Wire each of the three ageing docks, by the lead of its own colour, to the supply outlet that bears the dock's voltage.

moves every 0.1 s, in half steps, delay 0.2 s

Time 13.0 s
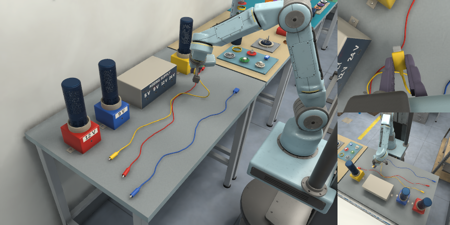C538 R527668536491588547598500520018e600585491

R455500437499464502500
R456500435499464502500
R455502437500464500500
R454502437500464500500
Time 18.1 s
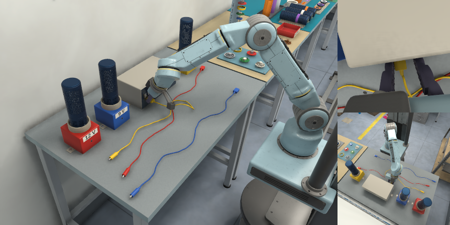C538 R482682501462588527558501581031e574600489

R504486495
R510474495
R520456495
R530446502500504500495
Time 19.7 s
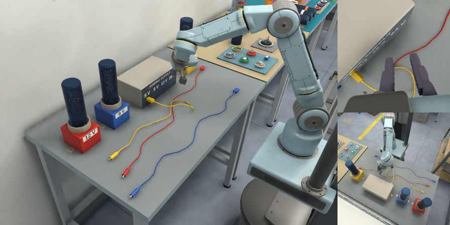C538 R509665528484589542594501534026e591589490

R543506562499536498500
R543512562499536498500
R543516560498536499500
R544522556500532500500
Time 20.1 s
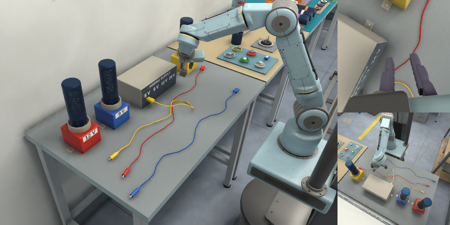C538 R518665542496590543600501507026e591589494

R543528552500526500500
R534528543498516499500
R523522529498508499500
R512512516
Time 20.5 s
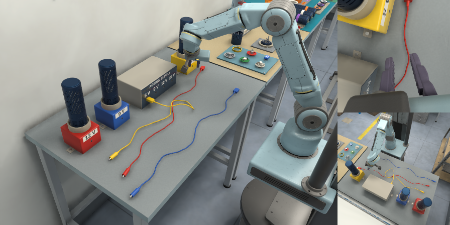C538 R528670554507591542599501483026e590591498

R505504505
hold
hold
R499508502
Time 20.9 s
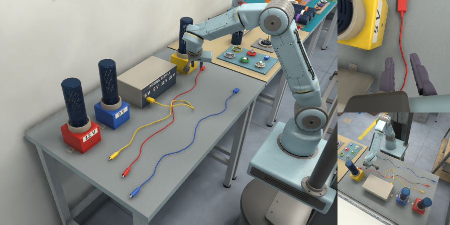C538 R531673559508591541598500479026e590591500

R501518504
R503530511
R504538516502500499500
R504542514
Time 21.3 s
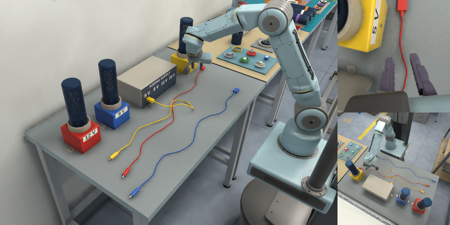C538 R531676560508591541598500479026e589592500

R504540509
R503532505
R499530502
R500524500
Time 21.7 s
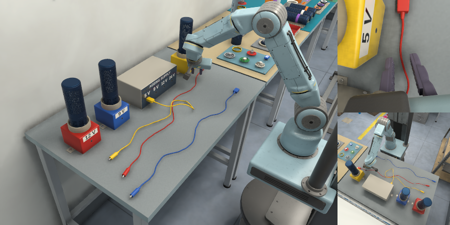C538 R532685562509590542598500479026e585595502

R502518501500500500474
R504510499
R509504496
R514500496e513492506
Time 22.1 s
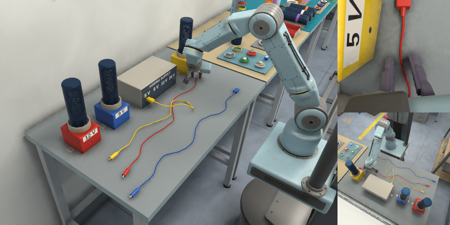C538 R533690563509590542598500479019e583596503

R513500498e513494506
R508500500e506496502
Re502498499
hold
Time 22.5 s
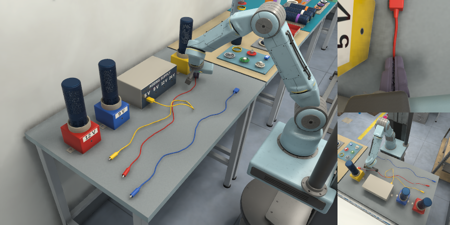C538 R535690562509590542598500479002e585595504

hold
R506498493500498500500
R513494483500494500500
R523490469500484500500
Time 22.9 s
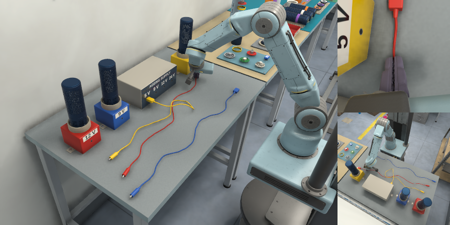C538 R535690562509590542598500479002e585595504

R530488459500476500500
R537494452500474500500
R537502452498474499500
R527506464498482499500
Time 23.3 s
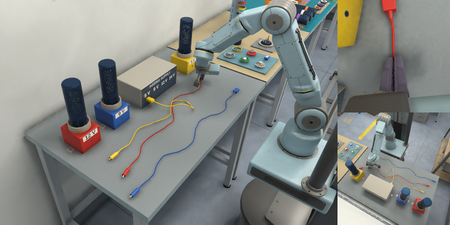C538 R541688555503590543600500493002e591591500

R517504478500490500520
R505504491
R499500498
hold
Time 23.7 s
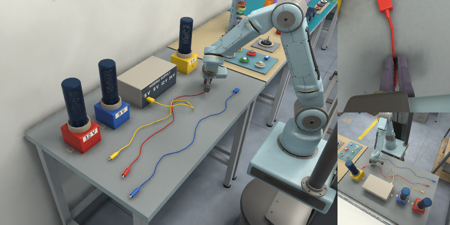C538 R546689548498590543600500505012e598586496

R498500499
hold
hold
R500490500500500500507
R499476502
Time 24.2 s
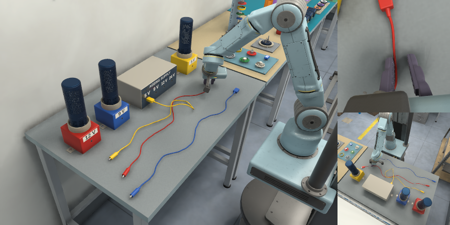C538 R545689548498590543600500504022e598587496

R499456504
R498440514
R494442542504500501500
R489454568508500500500
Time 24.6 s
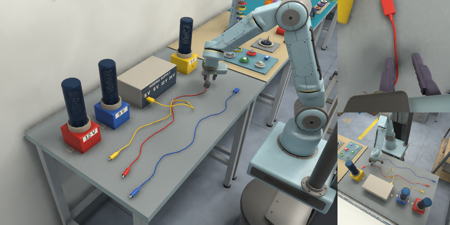C538 R545683548498590543600500504029e601585495

R487488575508500500500
R488516563506500500500
R492524543
R496520522
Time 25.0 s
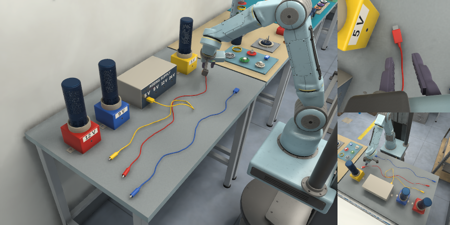C538 R543675562498588547600500504029e602585498

R500512508
hold
hold
R500500500
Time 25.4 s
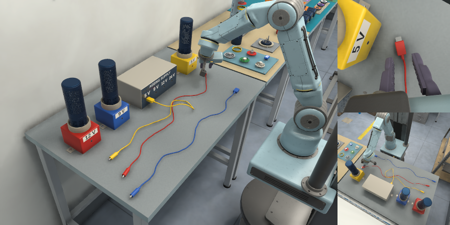C538 R542679567498588548600500504029e597588502

hold
R500506506
R501512513500498500500
R499522518500494500500
R499530518499494502500
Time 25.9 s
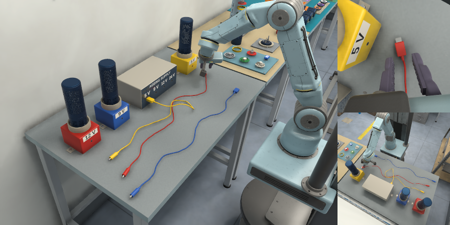C538 R542679567498588548600500505029e597588502

R501532513499496502500
R501530504500498500500
R499524502
R499518502500500500471
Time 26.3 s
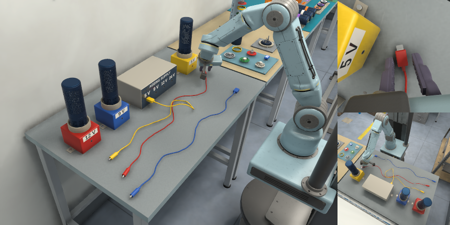C538 R542686571496588547600500508029e594590505

R502512501
R504504499
R504500499
R504500499
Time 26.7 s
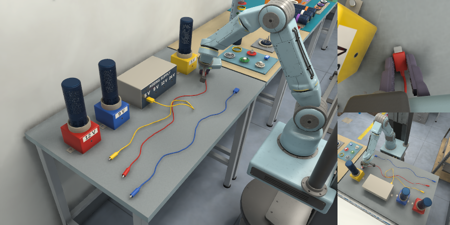C538 R542689571496588548600500508019e592592506

hold
R502500501
hold
hold
R499490498
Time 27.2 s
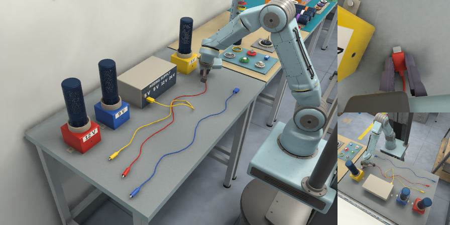C538 R543689571496588547600500508018e592591506

R495480495
R493462490500498500500
R490446485500496500500
R484434475500486500500
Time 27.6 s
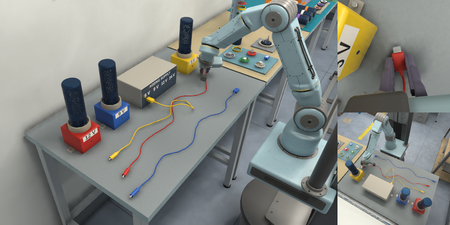C538 R543686570496588547600500508018e593591505

R477434462500476500500
R472440452500470500500
R466450443500466500500
R465464434500464500500
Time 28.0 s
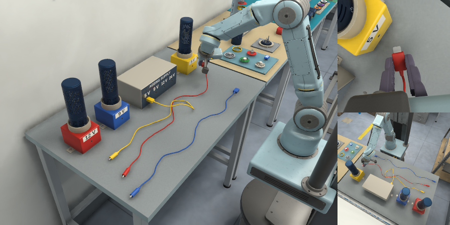C538 R539672563490588547598500522018e601586501

R464474429500464500500
R463486427498464499500
R461496424498466499500
R459502424500466500500
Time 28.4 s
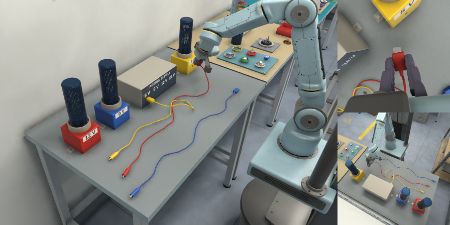C538 R531665549478588542588500547018e607583496

R459506426500466500500
R454510429498464499500
R451514432498466499500
R450520448500474500500
